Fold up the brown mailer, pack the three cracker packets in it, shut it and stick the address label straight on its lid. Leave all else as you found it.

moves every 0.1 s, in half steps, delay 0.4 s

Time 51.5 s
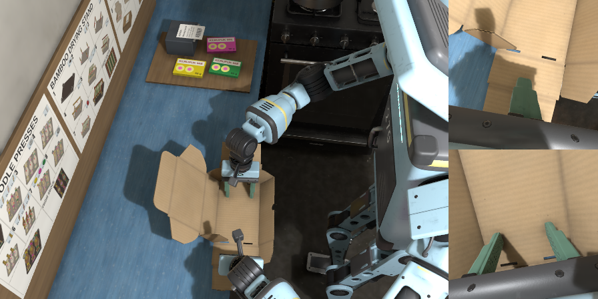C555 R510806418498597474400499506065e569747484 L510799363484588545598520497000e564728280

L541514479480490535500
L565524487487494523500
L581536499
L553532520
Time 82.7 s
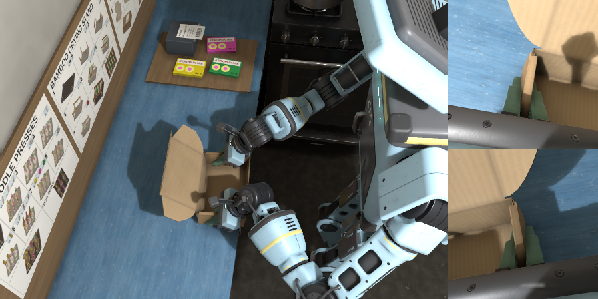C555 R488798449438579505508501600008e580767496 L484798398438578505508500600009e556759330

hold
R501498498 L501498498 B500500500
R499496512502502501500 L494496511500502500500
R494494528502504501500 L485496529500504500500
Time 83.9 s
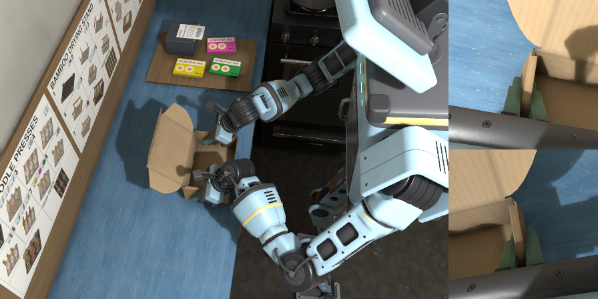C555 R481797468439579508514500599008e577767508 L475798417439578509514500599009e547759346

R500514500 L501514498
hold
hold
R502504504501500498507 L500506497500500500507
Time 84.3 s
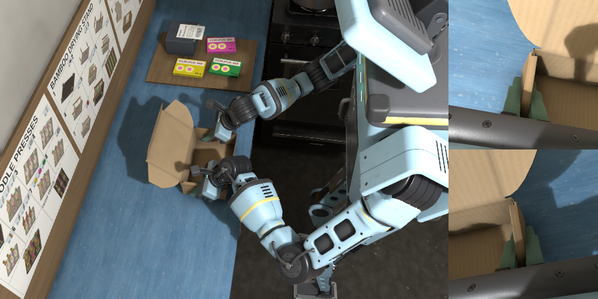C555 R481801471439578510516500599008e579768509 L473802421438578511517500599009e547760348

R501510508 L498512493
R501518508 L499518492
R500524507 L499526492
R502532507 L499534492
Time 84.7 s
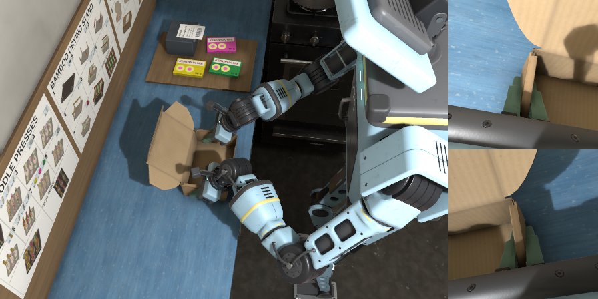C555 R481802471439578510516500599008e579768509 L473803421438578510516500599009e548760348

R502538507501500498507 L500540490498500499507
L499538492
L497536490
R500530507
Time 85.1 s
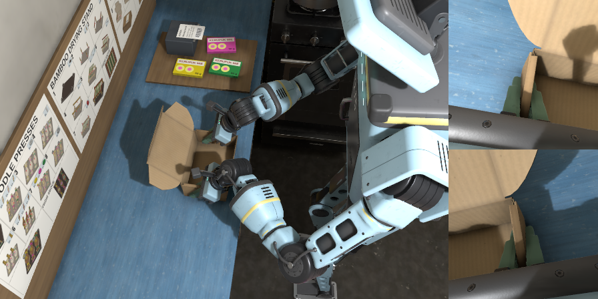C555 R481803471438578510516500599009e579767508 L473804421438578511516499599009e548760349

hold
hold
R498528509502500504527 L494530491500500507527
hold
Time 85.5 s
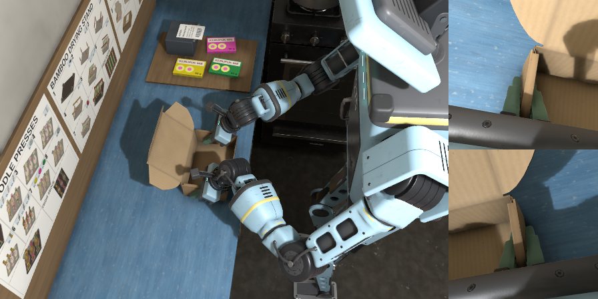C555 R481805471441580509516500599009e579767508 L474805421441580510516500599010e547760350

hold
R497526508
L494528491
hold
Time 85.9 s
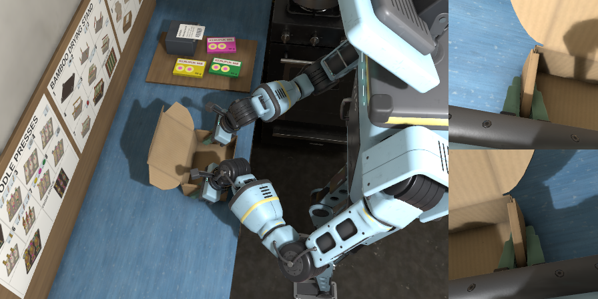C555 R482805471441580509516501599024e578768508 L474805421441580510516499599023e547761350

hold
hold
hold
hold
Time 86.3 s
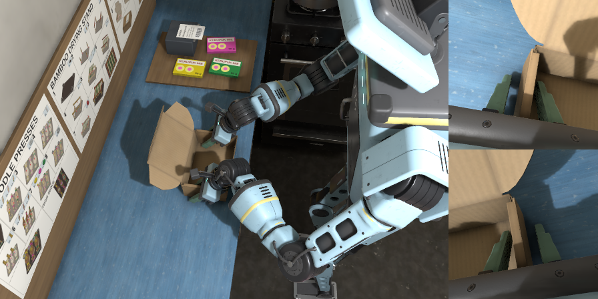C555 R482805471442581509516501599036e578768508 L474805421441580510516499599036e547761350

R499506502502500507540 L498508493500500507520e504500488
R504482498502500507540 L504484495
R528438493502498507540e514500521 L526446492501500508500
R554398496502498507540e518496529 L550410488502500507500
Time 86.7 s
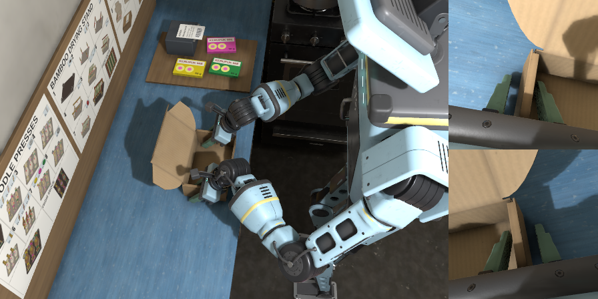C555 R482805471441580509516501599036e578768508 L474805421441580510516499599036e547761349

R568396519500498497529e516492538 L552410474500506500500
R560410551498498486500 L538426461498516496500
R540434586498500476500 L517450455493538490500
R526456611496500469500 L504468455489560484500
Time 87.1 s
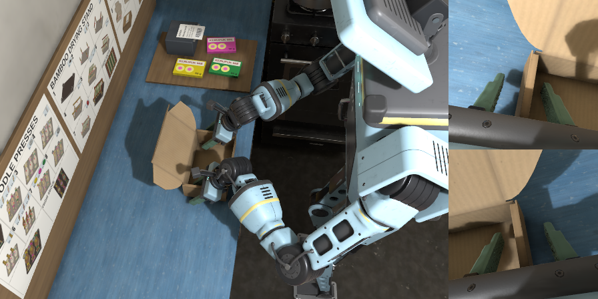C555 R485796470440579510516500599076e580768512 L477797419439579510516500599056e547760344

R522478625496502469500 L496482452488570483500
R520490631497504475500 L490486447488572483500
R519504633498504483500 L485490441489572481500
R519512630497506490500 L481490435489572481500
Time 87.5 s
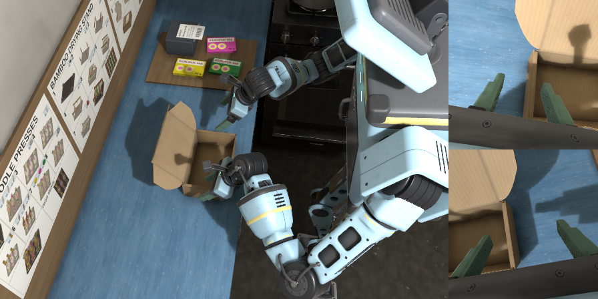C555 R496777484448585508515500599098e581764523 L484782411445582519536502593056e546751329

R519518630499506492500 L481492433489572481500
R517520629500506493500 L483492437491566483500
R518520622500506493500 L491496463494540491500
R517516609498506493500 L497500488498516496500
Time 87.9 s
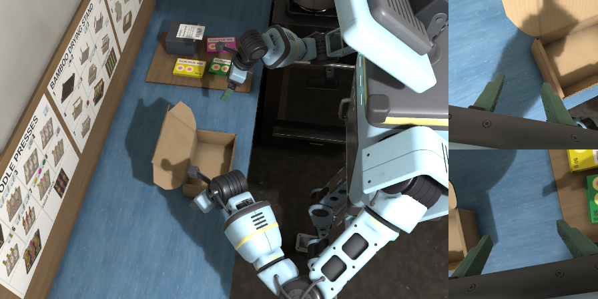C555 R501775512462592507517500599098e587758537 L481778399470589534578503562056e542737317

R514514594499506494500
R512512577501504496500
R507508543
L503504500
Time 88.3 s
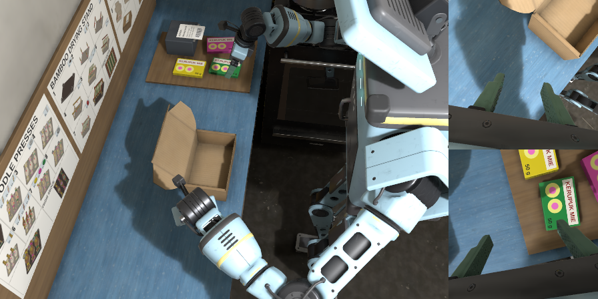C555 R504779539467594507521500598098e596752547 L478776389491593536596498528056e539731316

R500504500
hold
hold
hold
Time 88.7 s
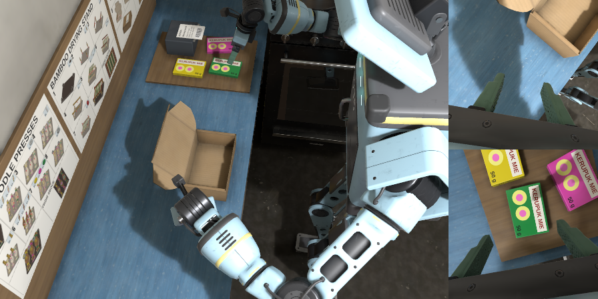C555 R506780552469595508523500597098e598749550 L478776389492593536596498527056e539731316

R501502498 L500504500
R501504498 L500506500
R501504498
hold
hold
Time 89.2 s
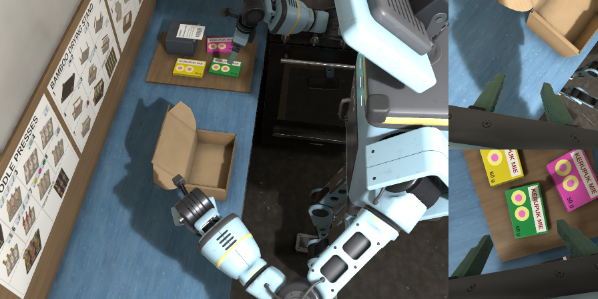C555 R506780552469595508524500597098e598750550 L478776389492593536596498528056e539731316

R492530507498500499500
R482560514
R478572516
R478566516500502500500
R481562511
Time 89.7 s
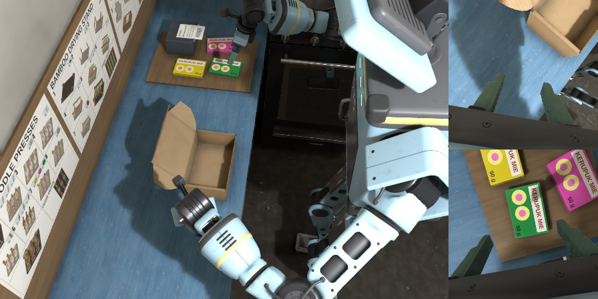C555 R506783552470595507523500597098e598750550 L478777388492593536596498527056e539731316

R484556508
R488546506
R489534504
R493520502
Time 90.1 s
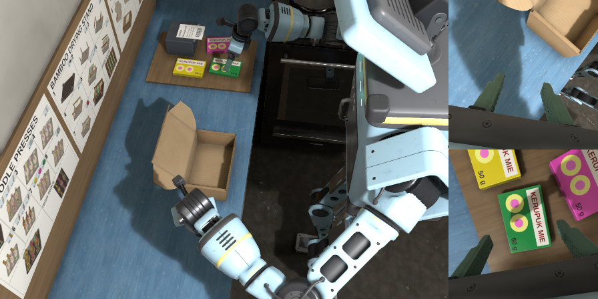C555 R501796555470595507524500597098e594753546 L478777389492593536596497528056e539731316

hold
hold
hold
hold
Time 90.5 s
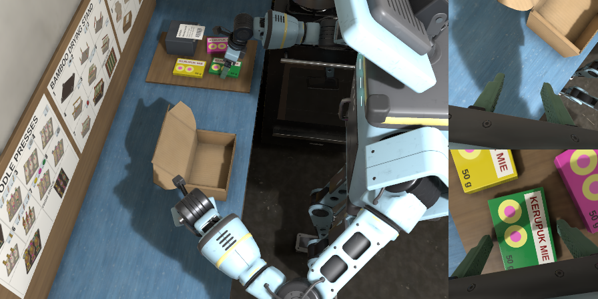C555 R499805556470595507524500597098e592754544 L478777389492593536596497528056e539731316

R501502498501500498495
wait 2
R502502501500500500495
hold
R500502503500500500495
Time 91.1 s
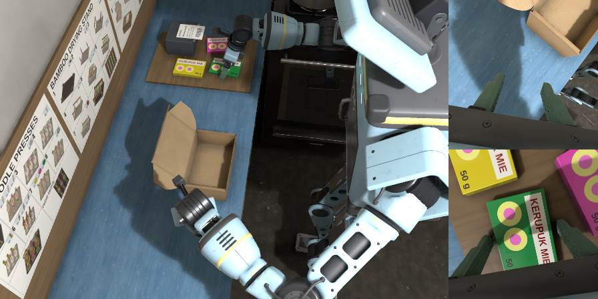C555 R498805556470595507524500597093e592754544 L478777388492593536596497528056e539731316

hold
R502502501501500498495
R500502500
R500502500500498500495
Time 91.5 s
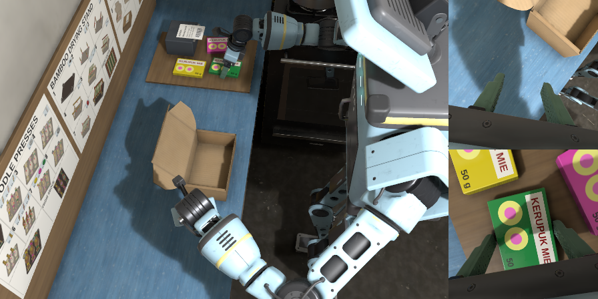C555 R499805556470595507524501597083e592754544 L478777389492593536596497527056e539731316

hold
hold
R499502502500500500505
hold
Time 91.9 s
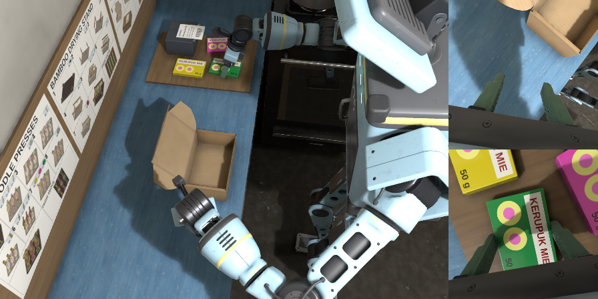C555 R499805556470595507524500597079e592754544 L478777389492593536596497527056e539731316

hold
R499446494
R498390483
R498370460
R498390433
R497426402501498498500
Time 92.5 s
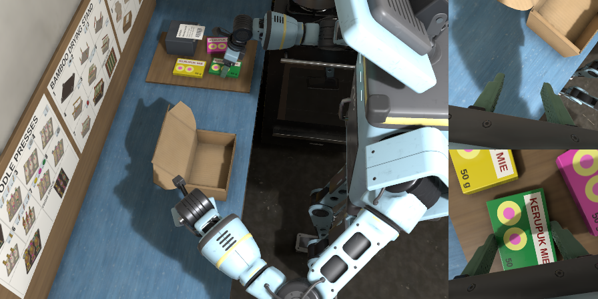C555 R499804556471595507524501597079e592754545 L478777389492593536596497528056e539732316

R498460378501496498500
R498484365500494500500
R499494363499494502500
R499500363498494499500
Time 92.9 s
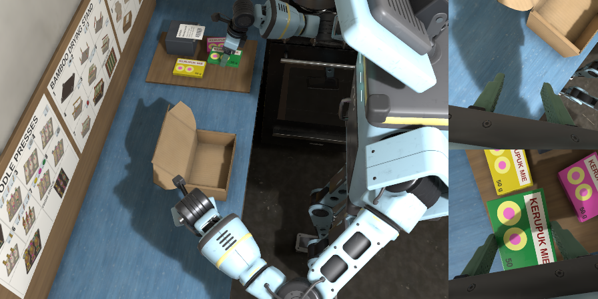C555 R498779545470595507524500597079e588751546 L478777389492593536596497528056e539731316

R498502365498496499500
R492502366500496500500
R488504365500496500500
R484508367
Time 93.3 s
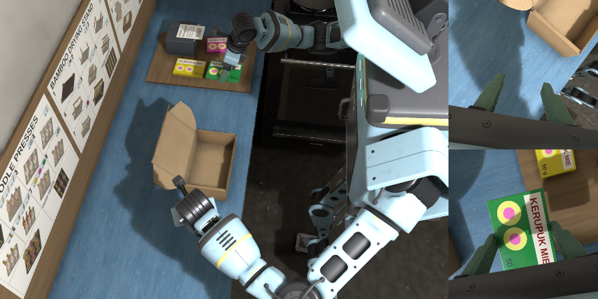C555 R498776517470595506520500598079e581757534 L478777389492593536596497528056e539731316

R478510367499498502500
R474510369499498502500
R471512370
R472514378500498500500
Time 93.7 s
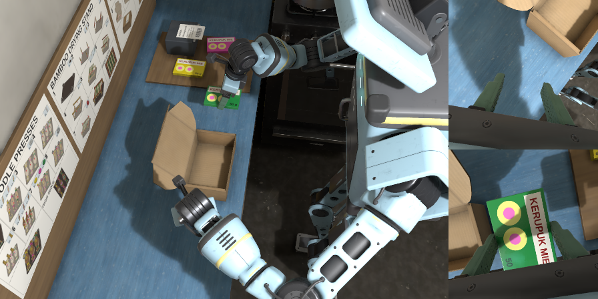C555 R496777487470595505517500599079e570760518 L478777389492593536596497527056e539731316

R474518392
R475534423499498502500
R480546454
R489534481
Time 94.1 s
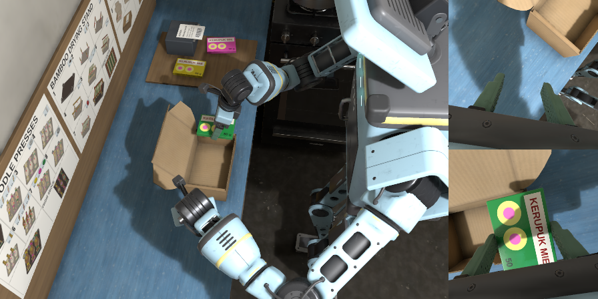C555 R490780459470595505516500599079e561759498 L478777389492593536596497528056e539731316

hold
hold
R502502501
R500506500
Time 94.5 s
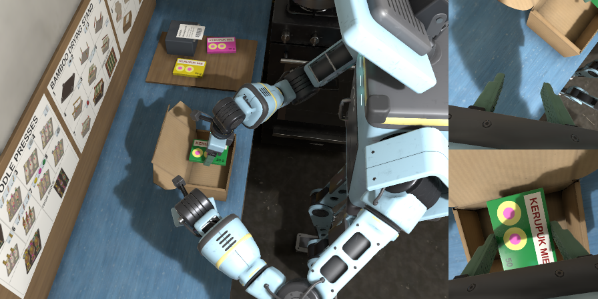C555 R486787444470595505515500599079e559758489 L478777388492593536596497528056e539731316

R494528501e499498504
R490552500500498500500
R492564501
R497564500
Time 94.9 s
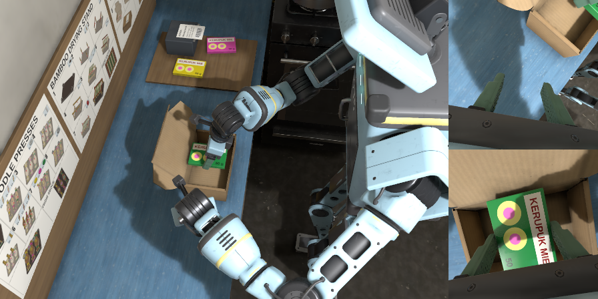C555 R485788444469595504515500599079e560758489 L478777389492593536596497527056e539731316

R498554499
R500544500
R500524500
hold
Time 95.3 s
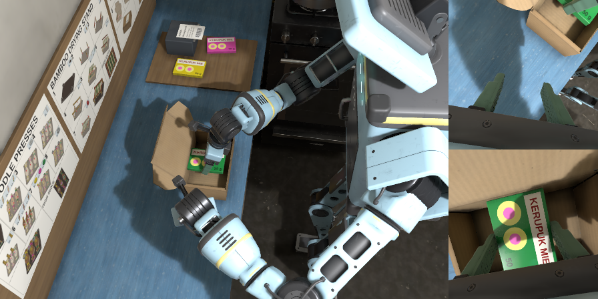C555 R484800444470595504514500599079e561759489 L478777389492593536596497528056e539731316

hold
hold
hold
hold
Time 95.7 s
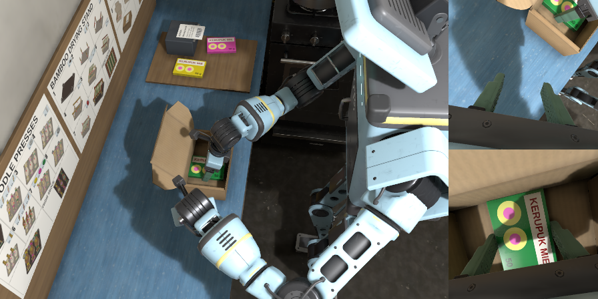C555 R484806444469595504514500599078e562760488 L478777389492593536596497527056e539731316

hold
hold
R500500500500500500519
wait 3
R502470501
R506416502
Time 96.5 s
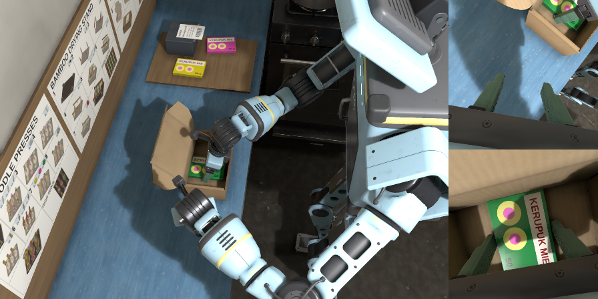C555 R484806444470595504514500599098e562760488 L478777389492593536596497528056e539731316

R512384517
R518384542
R523410575e495494559
R527442606
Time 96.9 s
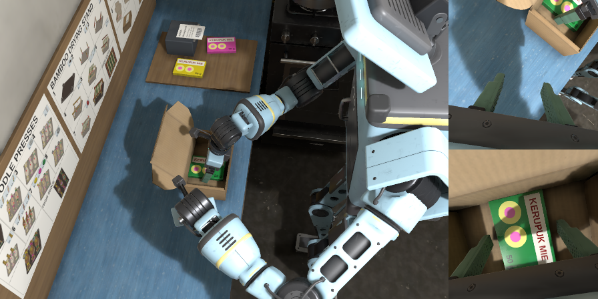C555 R484798444469595504514500599098e561759489 L478777389492593536596497527056e539731316

R529468623
R530482629
R528488632
R525492632
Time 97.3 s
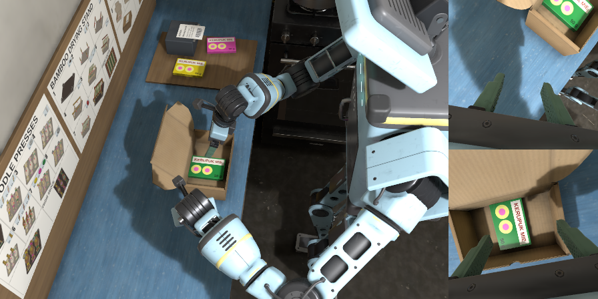C555 R489778459469595504514500599098e561758501 L478777388492593536596497527056e539731316

R520496631501498498500
R517500629501496498500
R513504631501494498500
R510508631500494500500
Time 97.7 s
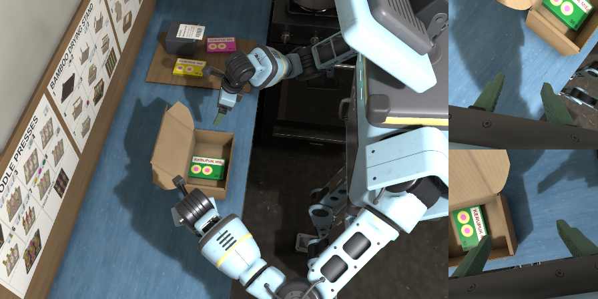C555 R495775487469595504514501599098e571759520 L478777389492593536596497527056e539731316

R508510632500494500500
R508510632500494500500
R508508632500494500500
R508510632500494500500
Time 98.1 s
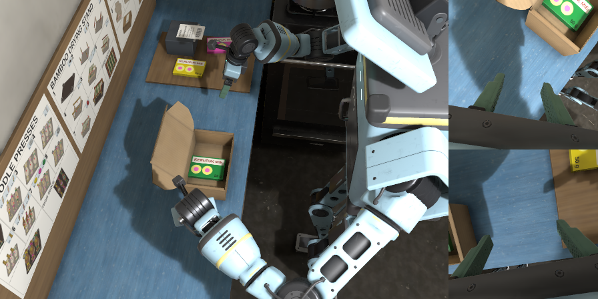C555 R498776515470595503510500599098e582755537 L478777389492593536596497528056e539731316

R508510632500492500500
R508510632500492500500
R507508626502494501500
R507508616502496501500
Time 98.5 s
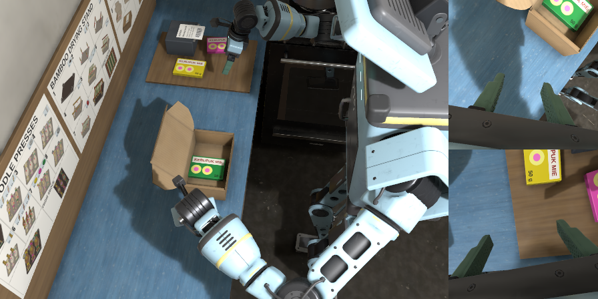C555 R500778544470595501505501600098e591749549 L478777389492593536596497528056e539731316

R507506603501496498500
R505504589501496498500
R504504561502496501500
R504504528
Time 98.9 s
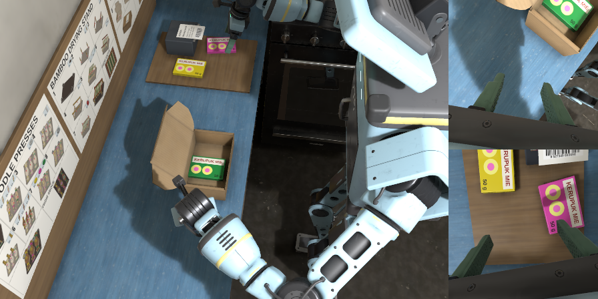C555 R502780571469595499500501600098e593742555 L478777389492593536596497528056e539731316

hold
hold
hold
hold
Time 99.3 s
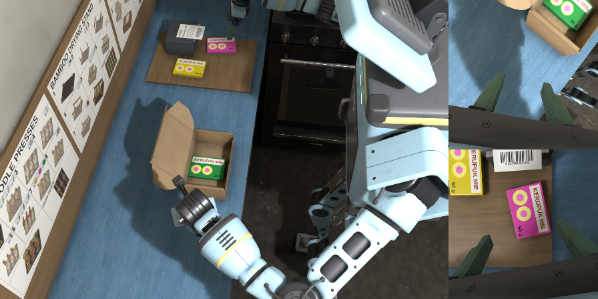C555 R503781585469595499497500600098e591738558 L478777389492593536596497528056e539731316

R485538506
R473574512
R469588511
R471580508500498500500
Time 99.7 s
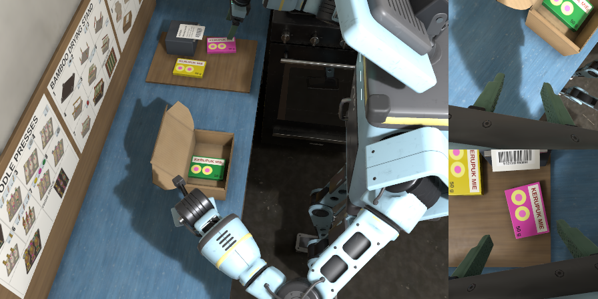C555 R503781585469595499497500600098e592738558 L478777389492593536596497528056e539731316

R478566503
R484550501
R492528501
hold
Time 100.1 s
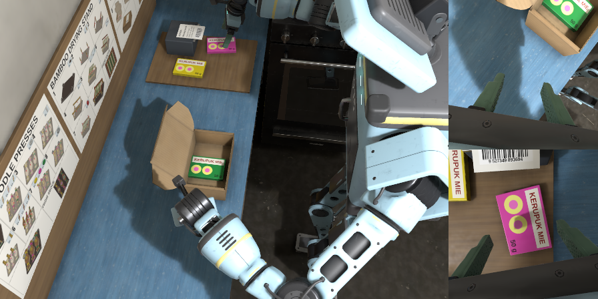C555 R497798587470595498497501600098e582741552 L478777389492593536596497527056e539731316

hold
hold
R500500500500500500495
hold
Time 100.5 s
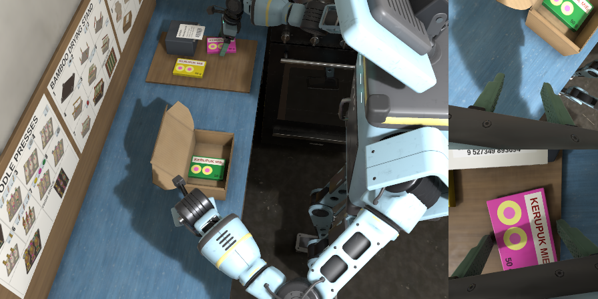C555 R494805587469595498496501600098e577741549 L478777389492593536596497527056e539731316

R500500500500500500495
hold
R500500500500500500495
hold
R500500500500500500495
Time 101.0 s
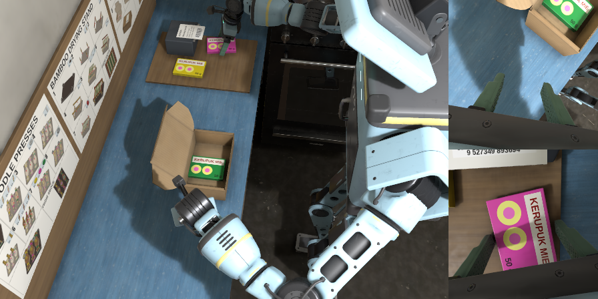C555 R494805587469595498496500600087e577741549 L478777389492593536596497528056e539731316

hold
R500500500500500500495
hold
hold
